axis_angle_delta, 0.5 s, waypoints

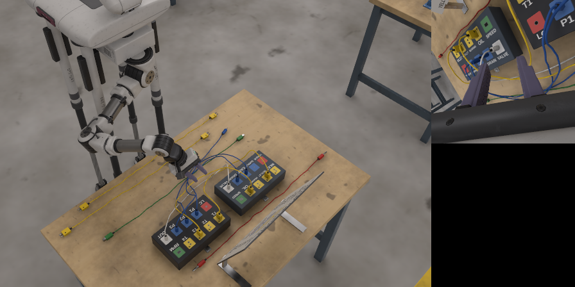R 751 -132 222, 37 42 -83, -27 -81 -53, 37. Base. Camera 1511 -815 1649, -45 45 -77, 70 71 1

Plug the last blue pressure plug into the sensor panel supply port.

position: -2.0 5.7 -1.0; rotation: -0.29 -0.34 0.89 48.3
base: 0.0 0.0 0.0
